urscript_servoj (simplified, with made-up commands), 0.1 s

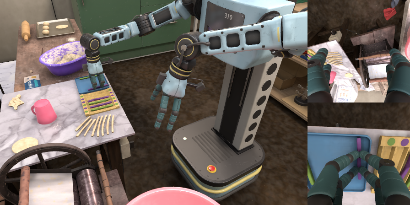R joints 46 44 -44 75 58 -92 -70, 537 -340 621, 0 0 -100, 3 100 0, 0, tips 19 -6 132, 19 8 133, -19 7 133, -19 -7 133. L joints -44 131 45 122 98 -55 -49, 470 172 800, 31 -13 -94, 38 92 0, 112, tips 19 66 131, 19 -66 131, -19 -66 131, -19 66 131. Torso joints 487. Base. Camera 749 654 1259, -37 -70 -61, -88 47 -1
right: servoj([0.8067, 0.7599, -0.7680, 1.3021, 1.0092, -1.6137, -1.2280])
right: rq_move(255)
right: set_thumb([0.019, -0.006, 0.132])
right: set_index([0.019, 0.008, 0.133])
right: set_middle([-0.019, 0.007, 0.133])
right: set_ring([-0.019, -0.007, 0.133])
left: servoj([-0.7722, 2.2846, 0.7931, 2.1224, 1.7023, -0.9558, -0.8486])
left: rq_move(0)
left: set_thumb([0.019, 0.066, 0.131])
left: set_index([0.019, -0.066, 0.131])
left: set_middle([-0.019, -0.066, 0.131])
left: set_ring([-0.019, 0.066, 0.131])
set_torso([0.487])
set_base([0.000, 0.000, 0.0000])

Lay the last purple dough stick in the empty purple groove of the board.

right: servoj([0.8294, 0.7692, -0.7575, 1.3300, 1.0206, -1.6576, -1.2110])
right: set_thumb([0.019, -0.001, 0.130])
right: set_index([0.019, 0.000, 0.129])
right: set_middle([-0.019, -0.002, 0.130])
right: set_ring([-0.019, 0.001, 0.130])
left: servoj([-0.7714, 2.2842, 0.7934, 2.1228, 1.7033, -0.9570, -0.8489])
set_base([0.000, 0.000, 0.0002])
